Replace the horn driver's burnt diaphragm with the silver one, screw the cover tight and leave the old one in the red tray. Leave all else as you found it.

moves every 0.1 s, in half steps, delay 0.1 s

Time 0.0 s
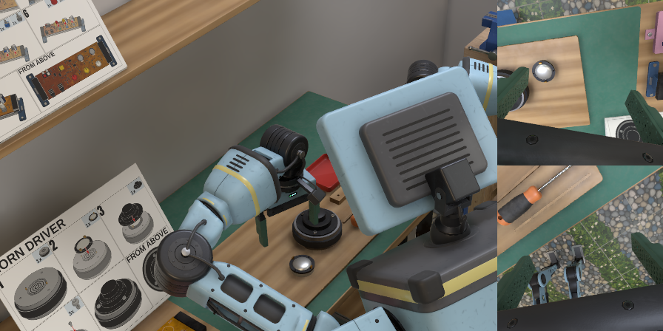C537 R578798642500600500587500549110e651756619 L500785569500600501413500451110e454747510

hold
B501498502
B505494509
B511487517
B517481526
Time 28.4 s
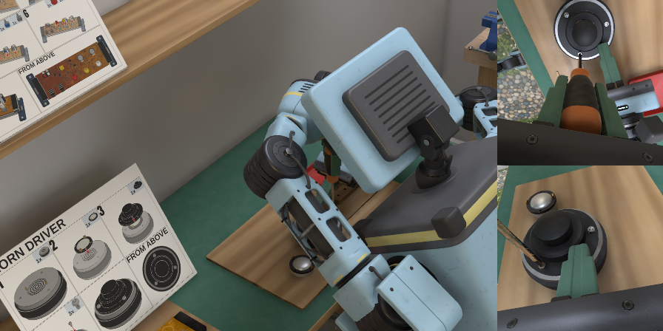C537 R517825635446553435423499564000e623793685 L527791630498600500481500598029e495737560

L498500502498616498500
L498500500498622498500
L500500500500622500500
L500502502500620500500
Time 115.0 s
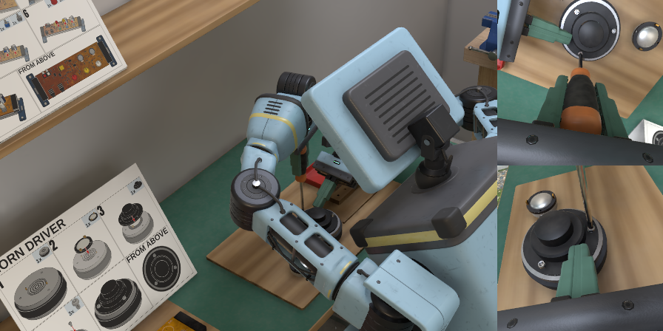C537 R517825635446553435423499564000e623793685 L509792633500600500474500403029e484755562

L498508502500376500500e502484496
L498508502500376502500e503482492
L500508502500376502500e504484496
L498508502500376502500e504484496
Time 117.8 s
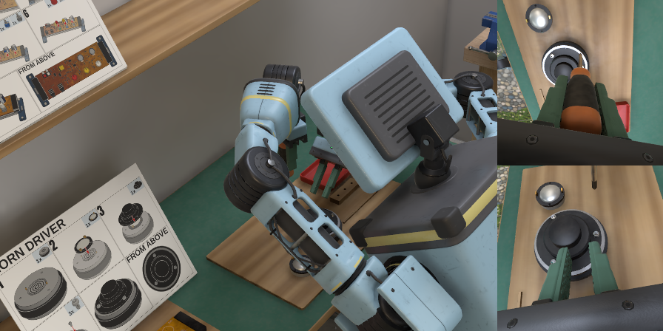C537 R519816635461572443415495552022e615782686 L498782620501600500453501588029e483735545

R497494490531482488500 L432498421498508500500
R497494490531482488508 L432498423500508500500
R497494492531482486500 L430498421500510500500
R497492490533482486509e447454484 L428498418498510500500
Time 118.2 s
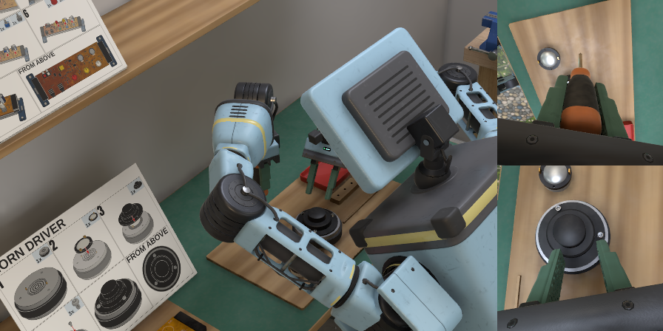C537 R518814633475587457408492538038e604774684 L483782603501600500459501591029e474736527

R497492490533480486500e445452480 L428498420498508500500
R497492492531480486508 L430498421500508500500
R497492492531482486500 L430498423500510500500
R496492494531482488508 L430498421498510500500
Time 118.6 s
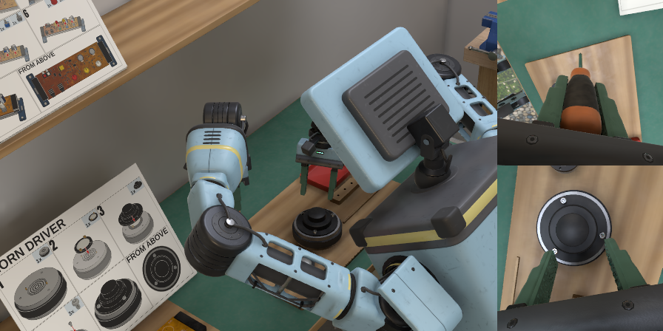C537 R517813631488596476403494523055e592765679 L468781586501600499466501594029e468740511

R497490492531482488500 L432498423498508500500e491518431
R496490494529482488504 L435498427500508500500e495518435
R496490494523486490500 L448498442500506500500e498514452
R498494496517490493500 L463500459500504500500e498510468
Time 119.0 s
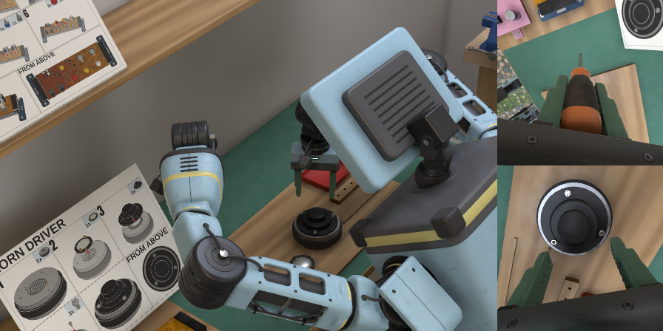C537 R517811630498600496401499510067e583759673 L454781571501600499471501596029e467744498

R500498500508496497500 L481500483
L496500496
R500500500500500500500
L500498500
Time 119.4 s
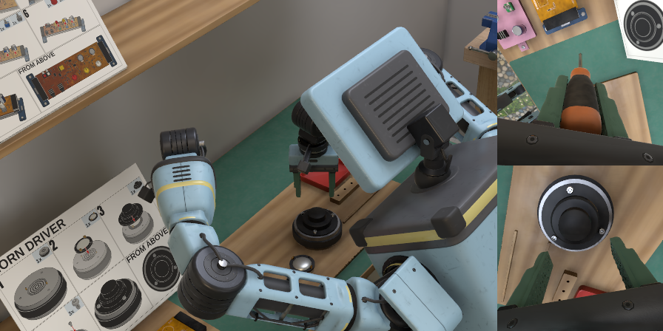C537 R517810630500600500400500508067e582757672 L452781568501600499472501596029e467745495

hold
hold
R501520486
R502538474
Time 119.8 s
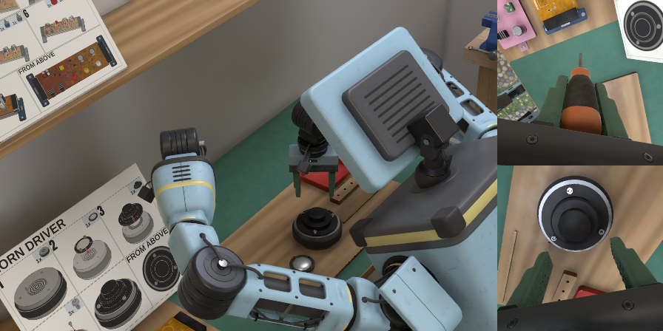C537 R517811628500600500400500508067e581758671 L452781568501600499472501596029e467745495

R502548476
R501546486e490514497
R502540494
R500528498
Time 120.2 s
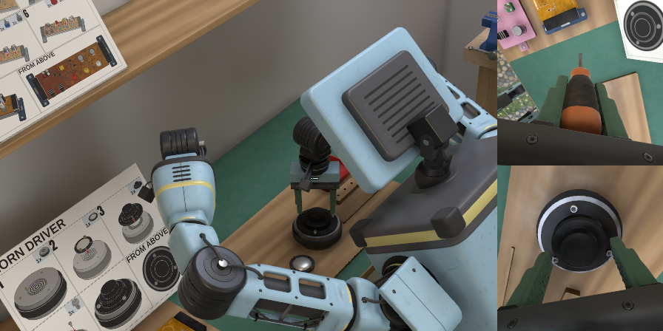C537 R517821625500600500400500508067e579761671 L452781568501600499472501596029e467745496

R500514500
hold
hold
R500500500500500500460
R500500500500500500460
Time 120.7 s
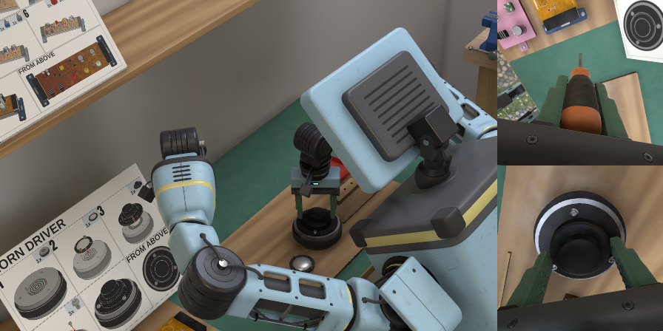C537 R517823625500600500400500508067e579763671 L452781568501600499472501596029e467745496

R500500500500500500460
R500500500500500500460
R500500500500500500490
R500500500500500500490
R500500500500500500490
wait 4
R500488500
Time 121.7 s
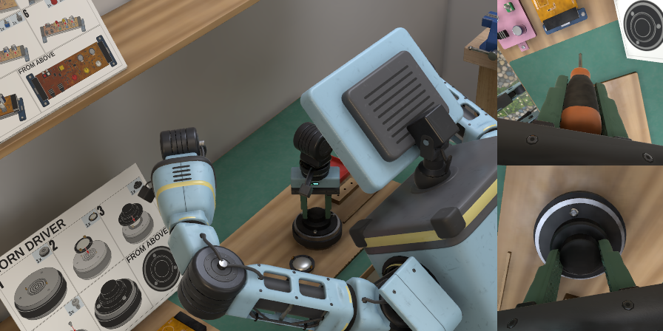C537 R517823625500600500400500508042e579763671 L452781568501600499472501596029e467745496

R500476500
R500472500
R500476500
R500486500
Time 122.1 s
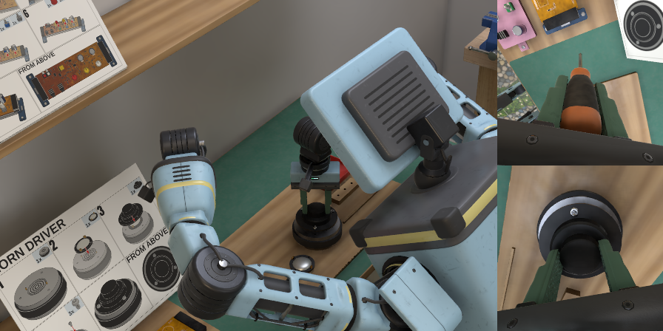C537 R517818625500600500400500508042e579760671 L452781568501600499472501596029e467745496

hold
hold
R497490508
R491482519
R481484545
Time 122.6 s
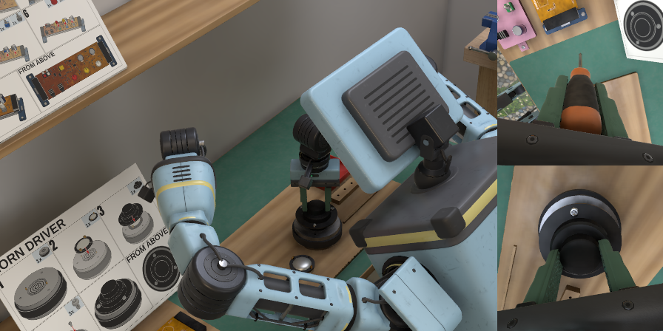C537 R517816626500600500400500508042e580760671 L452781568501600499472501596029e467745496

R471494568
R462500585e504506504
R459502593e498502500
R462502585502500500500
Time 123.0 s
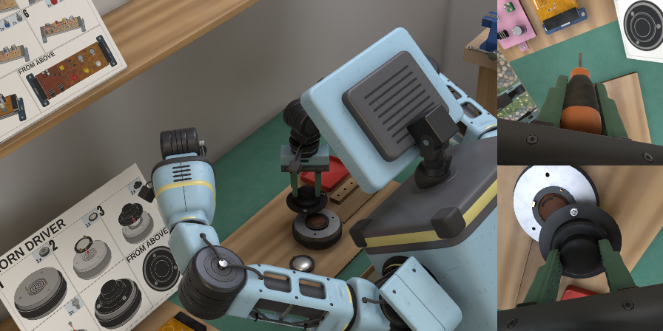C537 R509815641500600499400500508042e580761672 L452781568501600499472501596029e467745496

R469508570
R479524545
R490544523
R495558510
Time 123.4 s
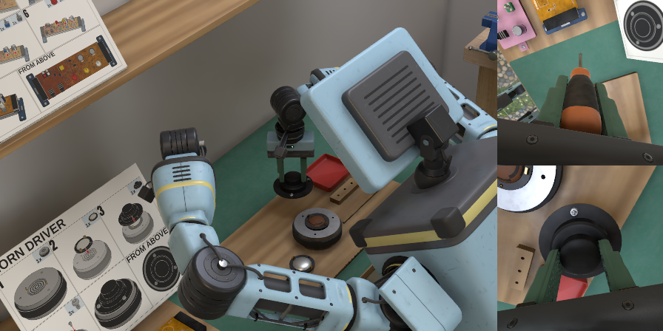C537 R504818654500600500400500508042e579765672 L452781568501600499472501596029e467745496

R500562502
R500552498
R500536500e502514502
R500524500e500504500
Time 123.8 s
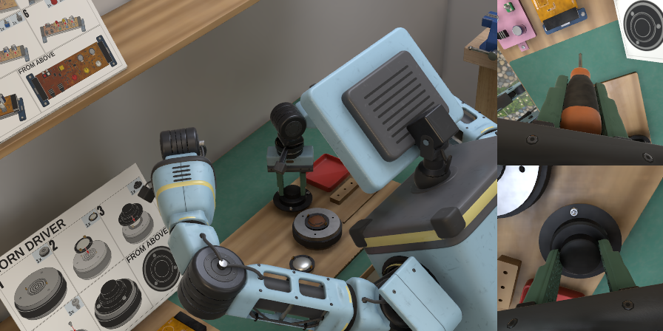C537 R503830654500600500400500508042e578771672 L452781568501600499472501596029e467745496

R500516500
R500510498
hold
hold
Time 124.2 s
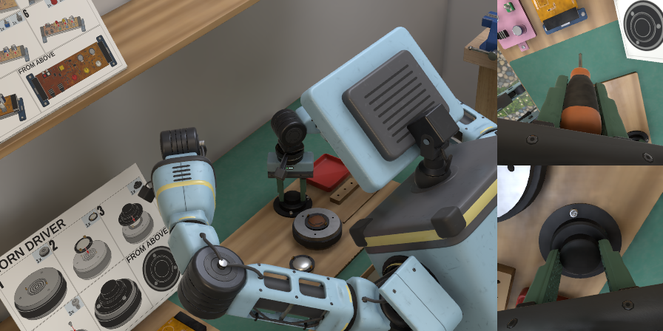C537 R503833654500600500400500508042e578771672 L452781568501600499472501596029e467745496

hold
R500502500500500500524
hold
hold
hold
